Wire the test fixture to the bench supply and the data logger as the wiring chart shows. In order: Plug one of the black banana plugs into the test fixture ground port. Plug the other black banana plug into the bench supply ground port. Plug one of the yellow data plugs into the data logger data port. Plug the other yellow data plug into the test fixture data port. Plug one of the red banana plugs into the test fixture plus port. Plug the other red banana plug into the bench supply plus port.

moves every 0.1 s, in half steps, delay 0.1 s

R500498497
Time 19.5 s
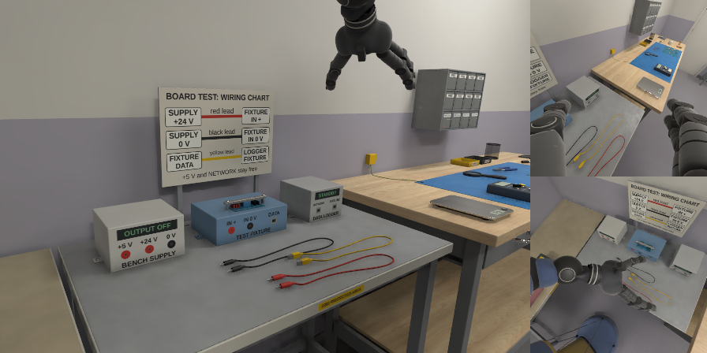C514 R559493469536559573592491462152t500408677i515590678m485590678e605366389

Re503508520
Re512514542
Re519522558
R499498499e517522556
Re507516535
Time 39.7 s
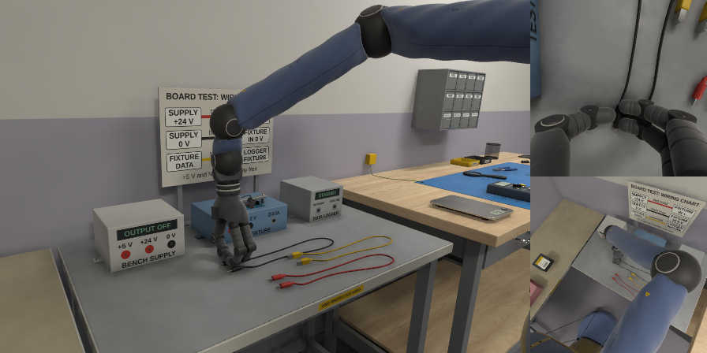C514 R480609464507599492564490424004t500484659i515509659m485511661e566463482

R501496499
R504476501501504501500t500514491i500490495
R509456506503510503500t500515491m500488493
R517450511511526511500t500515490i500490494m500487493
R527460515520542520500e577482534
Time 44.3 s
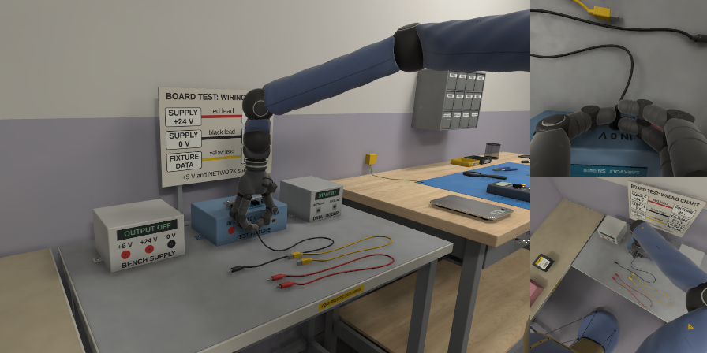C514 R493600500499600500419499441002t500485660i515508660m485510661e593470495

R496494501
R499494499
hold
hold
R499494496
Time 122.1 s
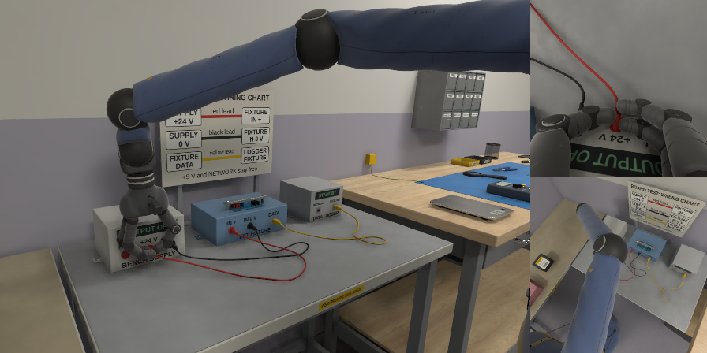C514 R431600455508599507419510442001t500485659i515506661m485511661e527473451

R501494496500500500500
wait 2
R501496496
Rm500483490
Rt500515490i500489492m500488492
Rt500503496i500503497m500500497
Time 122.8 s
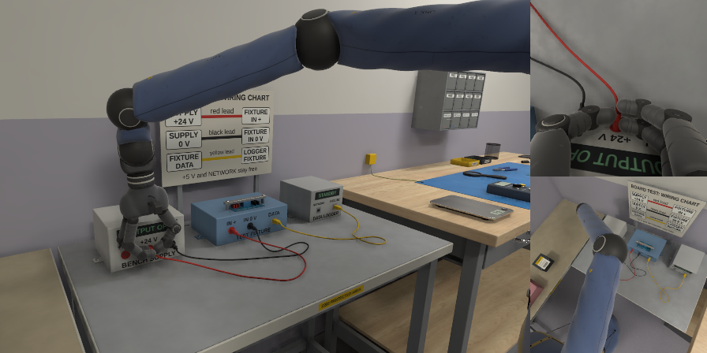C514 R432600455508599507419510442001t500485659i515506661m485511661e527473450

Rt500491501i500512499m500511499
Rt500489500i500517499m500513500
Rt500488501i500515500m500512501
Rt500495499i500508500m500506500
Rm500502500
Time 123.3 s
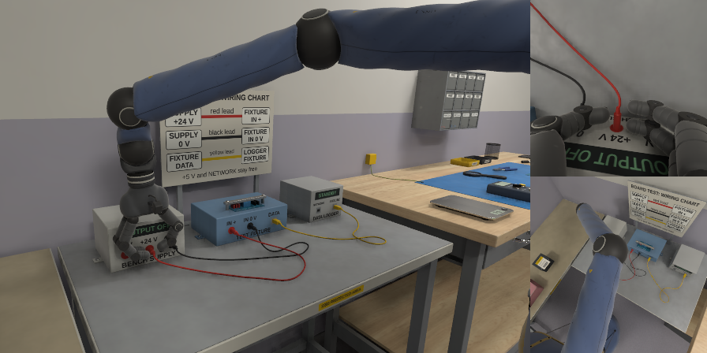C514 R432600455508599507419510442027t500474659i515524660m485524660e527473451

hold
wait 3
R501496496
R511482489
R524464479
R542442474496502504500e541444538
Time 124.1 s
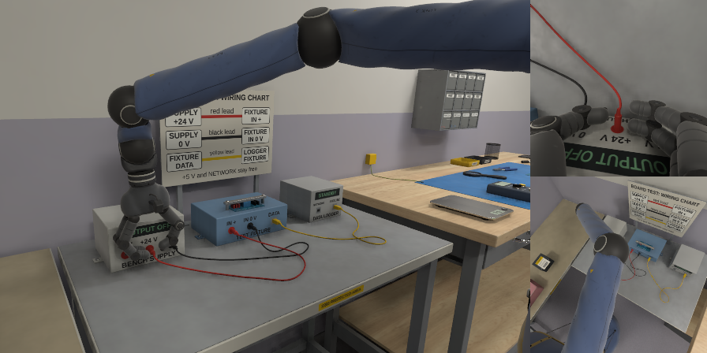C514 R433598454508599507419510442028t500474658i515524660m485525660e528472451

R559426474489502511500e580424567
R575420478489500511500e594434576
R581424481493500507500e588450565
R578428481506500511500e585444553
R575434481523500517500
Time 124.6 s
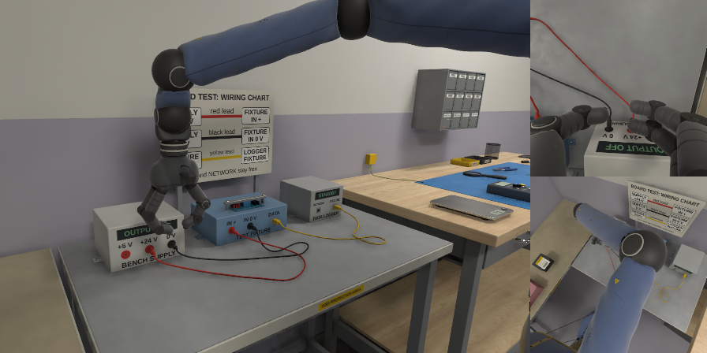C514 R450580448499600502418501442028t500474658i515524660m485525660e548455468

R575438481535500524500
R572442481544500529500
R571448485537500525500
R562452488524500515500e534454503
R548464494513500507500e528464503
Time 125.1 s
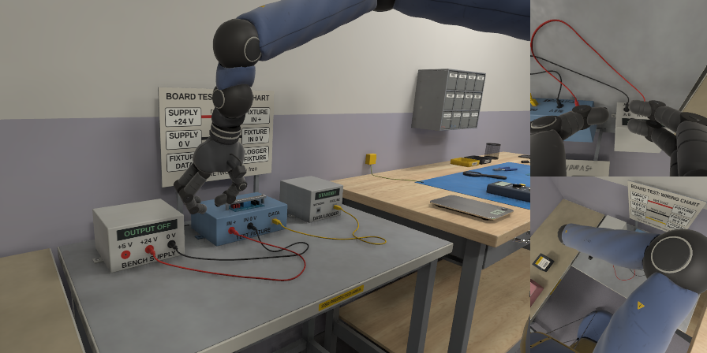C514 R470565445477592532419500442028t500474658i515524660m485525660e565438475

R533476496
R517486497
R506492497
hold
hold
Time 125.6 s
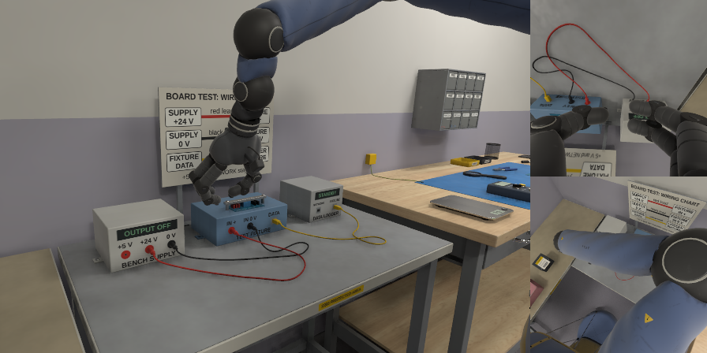C514 R476560445475590536419500442028t500474658i515524660m485525660e570432475

hold
hold
hold
hold
hold
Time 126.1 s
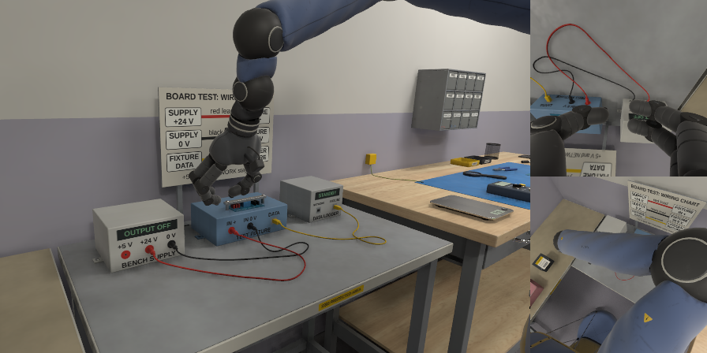C514 R476560445475590536419500442028t500474658i515524660m485525660e570431475

hold
hold
hold
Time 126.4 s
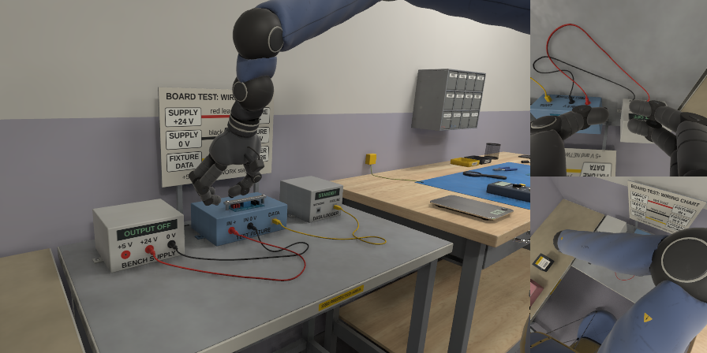C514 R476560445475590536419500442028t500474658i515524660m485525660e570431475

hold
hold
hold
hold
hold
R500498497
done
